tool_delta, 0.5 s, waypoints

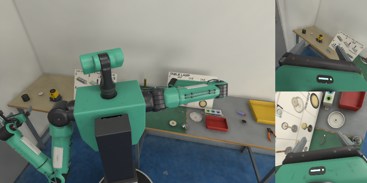R 370 984 1113, 50 86 8, 19 -2 -98, 110. L -746 770 779, -24 21 95, 94 -18 28, 110. Base. Camera 1945, -1 62 78, 100 2 0

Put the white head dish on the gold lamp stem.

R530595597502518496500 L500500500 B500500500
